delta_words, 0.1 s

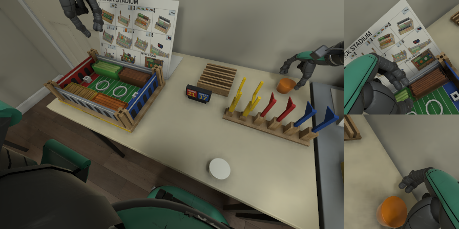R 431 395 417, -1 100 0, -8 0 100, 74, tips 15 2 125, 23 92 125, 6 91 125, -10 40 66, -21 39 60. L -230 168 408, 1 100 -3, -44 -2 -90, 22, tips 15 -28 124, 24 -65 126, 6 -65 126, -10 -40 66, -21 -39 59. Base. Head 26 48. Camera 460, -5 82 56, 100 7 0

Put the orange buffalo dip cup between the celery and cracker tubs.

R right 1 down 2 away 1 tipaway 0 open 1t500500500i500500500m500501500r500500499l500500500 L near 1 open 1t500500500i500500500m500500500r500500500l500500500 B500500500
